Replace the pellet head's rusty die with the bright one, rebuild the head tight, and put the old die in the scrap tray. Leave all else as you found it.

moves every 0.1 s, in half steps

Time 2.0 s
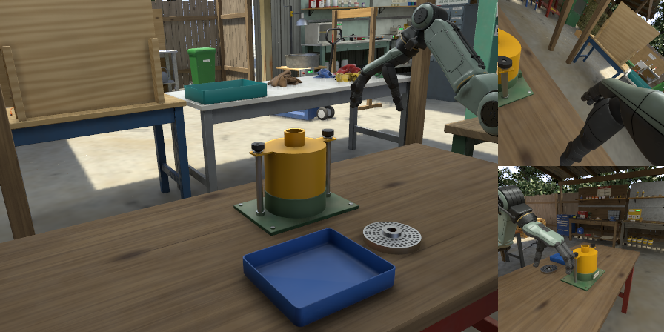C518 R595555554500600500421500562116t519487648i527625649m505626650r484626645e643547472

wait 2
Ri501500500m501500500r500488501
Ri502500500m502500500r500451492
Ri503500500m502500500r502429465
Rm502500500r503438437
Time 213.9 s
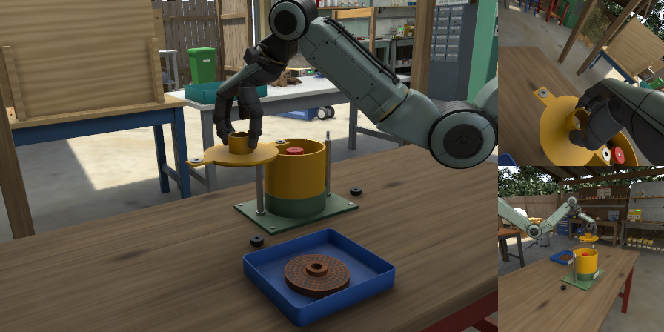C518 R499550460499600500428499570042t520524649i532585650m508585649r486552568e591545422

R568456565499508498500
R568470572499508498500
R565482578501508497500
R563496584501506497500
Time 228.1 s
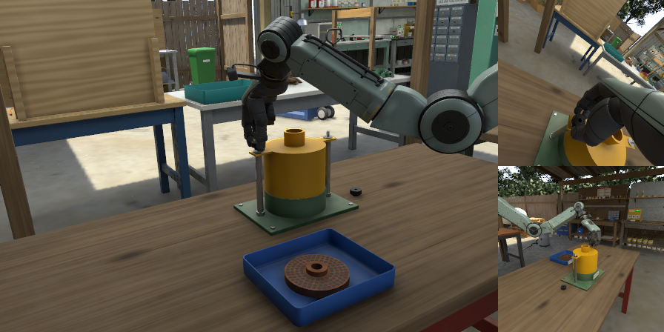C518 R507562489500600500474500597026t519532649i531577650m508577650r486552567e591541431

R495504498t500499500i500501500m500501500
R463502491t500497500i500503500m500503500
R441500480500498500500m500504500
R478498473500492500500
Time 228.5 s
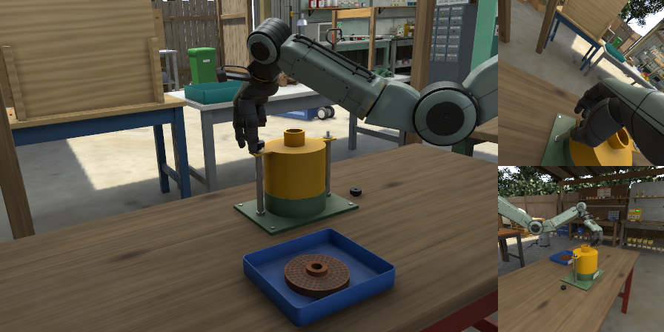C518 R500562487501600500473500596032t519529649i531579650m508580650r486552567e587536430

R533498470501488502500t500501500i500502500m500501500r500498505
R568498490499484503500r500496508
R586500527500482500500r500497508
R569504553499482498500m497483496r500499505
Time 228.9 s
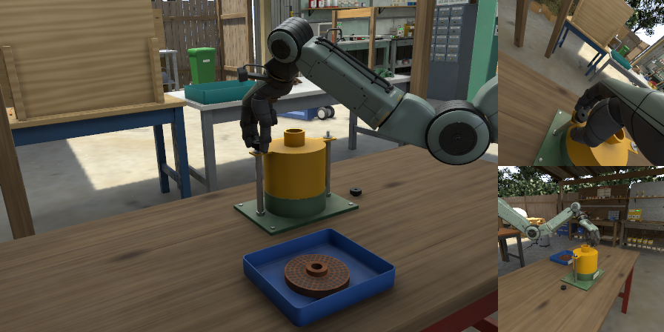C518 R510562486499600501461498592041t519530649i534591651m509589652r487548574e596547430

R524504562498484497500i496489498m499490497
R464500543499482498500i498493499m500498500
R422502505499482498500i499499500m500501501r500500502
R422502463500482500500i500501500m500502501r500500503
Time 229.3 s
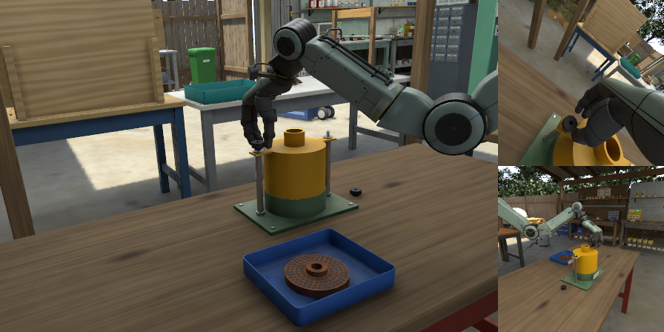C518 R506562495501600500449501586036t510525649i530580650m508580650r486549577e594542436

R446498429499480503500t510506500
R488498433502482503500t517515500r500500501
R542504465501482502500t506507499
R572502510498482501500t501501500
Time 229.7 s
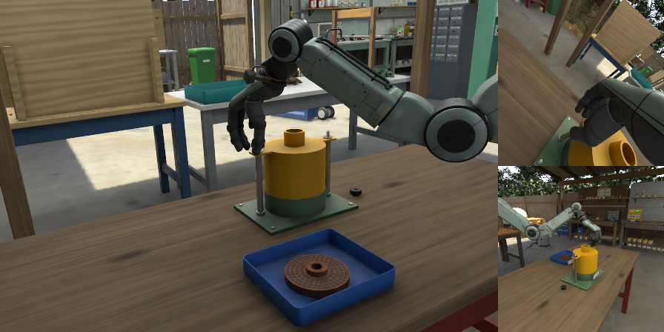C518 R502562482500600500438500578032t521531649i530582650m508581650r486549579e596547431

R576500558499482498500t498499500m500498499r500500501
R551504579499482498500m498486497
R502504570499484498500i498491499m499490497
R454500528499482498500i499494499m500498499
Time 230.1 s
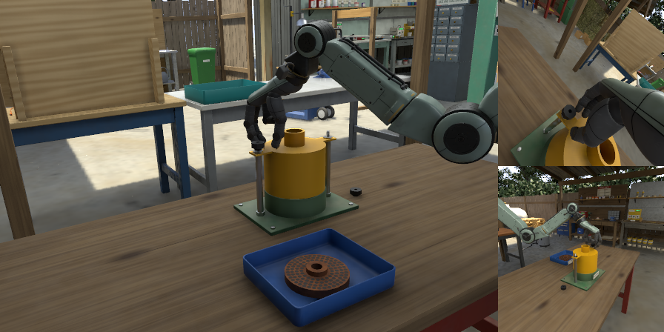C518 R512563496500600500426500567032t520531649i531582650m508580650r486549580e601547440

R427500472500482500500i500499500m500501500
R439500433501482502500
R474498413499480503500t509504500
R511500430501480502500t517513500
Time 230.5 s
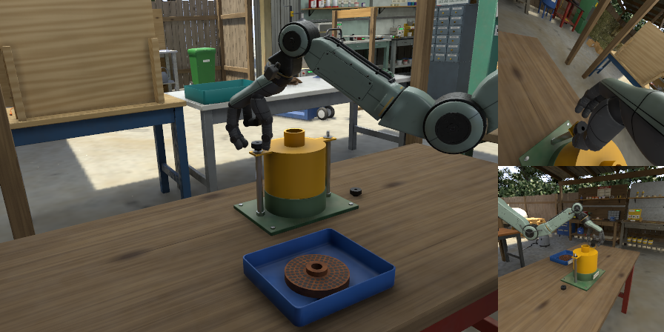C518 R502562485500600500416500555037t515525649i531581650m508581650r486549580e597545437

R551502480500482500500
R563502535498482501500t501502500
R550500582497482499500t498500500
R521504591499484498500m498489497
